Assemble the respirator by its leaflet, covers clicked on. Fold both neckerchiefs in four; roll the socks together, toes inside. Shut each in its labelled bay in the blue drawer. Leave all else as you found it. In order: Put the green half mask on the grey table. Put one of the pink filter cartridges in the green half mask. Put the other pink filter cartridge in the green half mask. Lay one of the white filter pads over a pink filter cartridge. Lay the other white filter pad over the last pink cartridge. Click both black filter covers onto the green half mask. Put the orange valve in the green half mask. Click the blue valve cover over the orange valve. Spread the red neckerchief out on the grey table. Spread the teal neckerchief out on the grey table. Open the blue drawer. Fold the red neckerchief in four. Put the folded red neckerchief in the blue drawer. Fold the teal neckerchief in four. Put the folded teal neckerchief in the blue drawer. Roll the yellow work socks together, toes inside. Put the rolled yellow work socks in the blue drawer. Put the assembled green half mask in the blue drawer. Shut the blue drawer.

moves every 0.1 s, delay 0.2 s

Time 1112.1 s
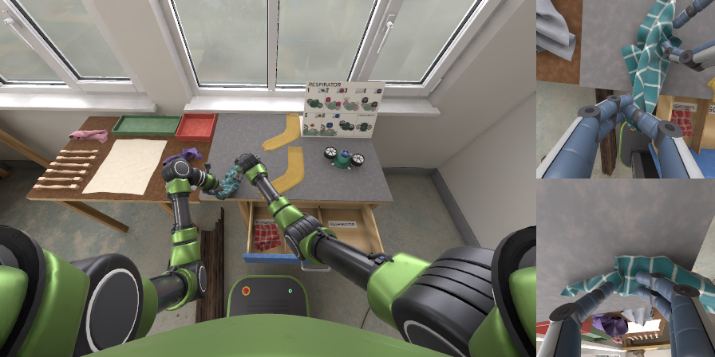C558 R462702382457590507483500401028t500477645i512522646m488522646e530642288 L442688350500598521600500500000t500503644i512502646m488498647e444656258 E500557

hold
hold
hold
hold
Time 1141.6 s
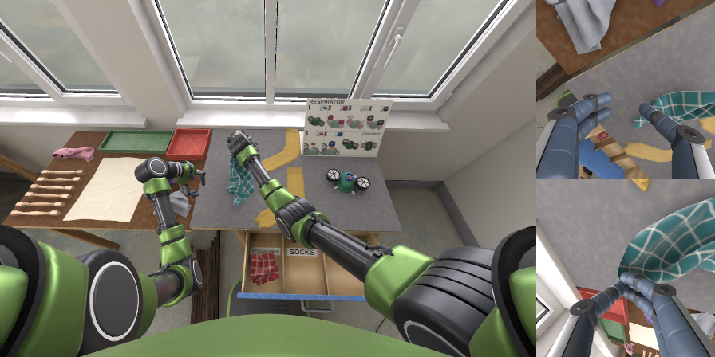C557 R459681411473591530499531405000t500496646i512502647m488502647e520633303 L424681358516599500553491584036t500527645i512474647m488473647e437656267 E500557

hold
L504502500499501500500
L507506500499503500500
L510510502498504501500
L512513502498505501500
L514515503497506501500
L515517503497506501500
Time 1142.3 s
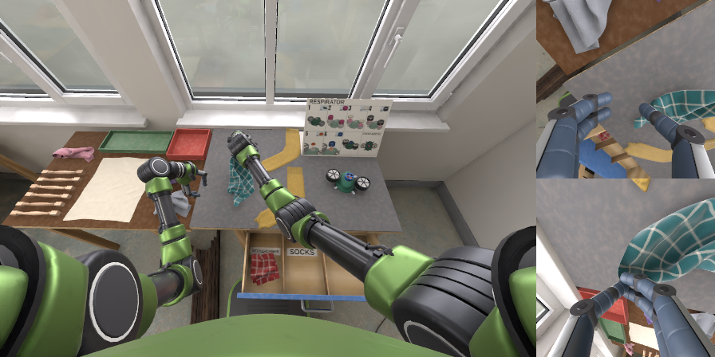C557 R459681411473591530499531405000t500496646i512502647m488502647e520633303 L426684359516599498556493582036t500527645i512474647m488473647e437656268 E500557

L515517504497506501500
L515518503497506501500
L515516503497506501500
L513514502497506501500
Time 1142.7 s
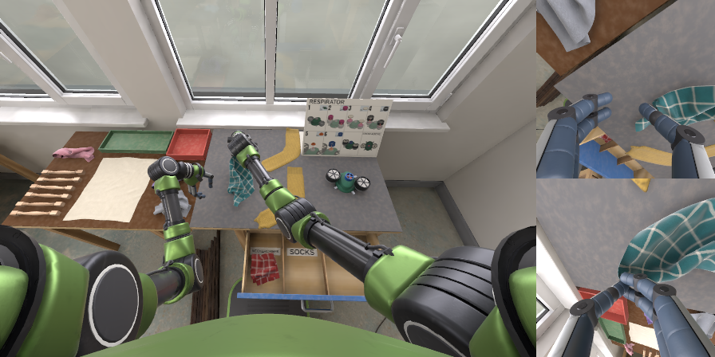C557 R459681411473591530499531405000t500496646i512502647m488502647e520633303 L431690360514599493562497578036t500527645i512474647m488473647e438655270 E500557

L511511502
L508508501499503500500
L505504500499502500500
hold
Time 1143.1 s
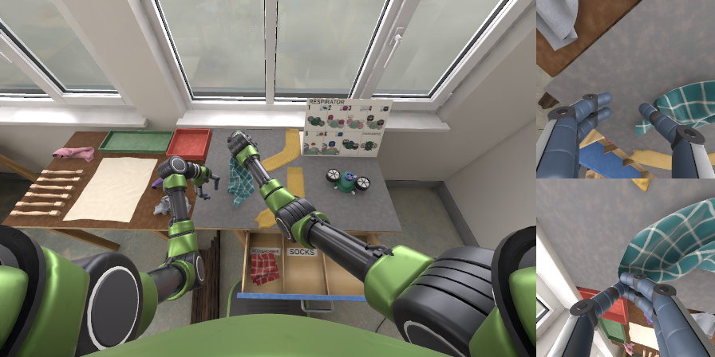C557 R459681411473591530499531405000t500496646i512502647m488502647e520633303 L435695361513599489567500575036t500527645i512474647m488473647e438655272 E500557

L502500499
hold
hold
hold
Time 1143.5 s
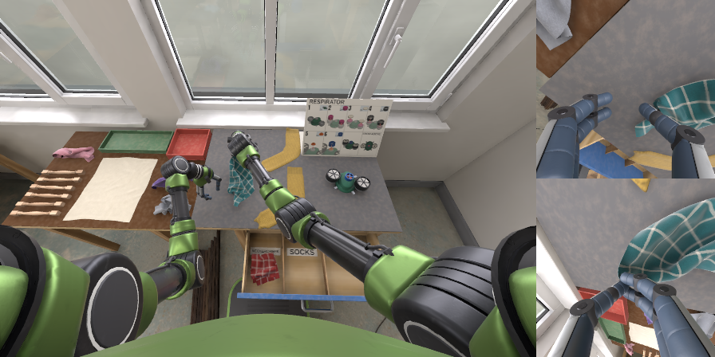C557 R459681411473591530499531405000t500496646i512502647m488502647e520633303 L436696361513598488568500574036t500527645i512474647m488473647e438655272 E500557

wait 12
R500495496 L500498499500499499500
R499490493 L498498499500498499500
R498484490 L496497499500496498500
R497480488 L495496499500495497500
R497477487 L495496499500495496500
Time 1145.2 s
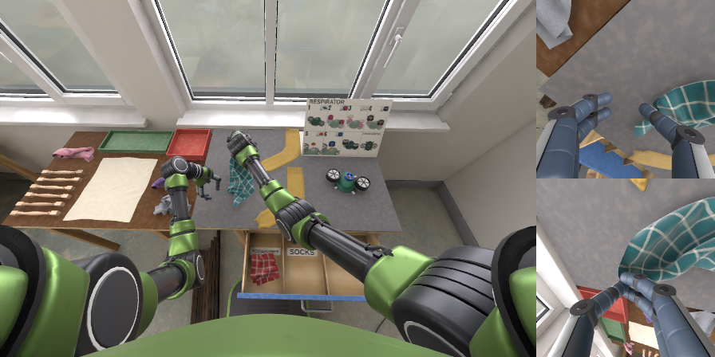C557 R459679409473591530499531405000t500496646i512502647m488502647e520634302 L435695361514598488566500575036t500527645i512474647m488473647e438655272 E500557

R497476486 L494496498500494496500
R496475486 L494496498499494496500
R496475485 L494496498499494496500
R496475485 L494495499499494496500
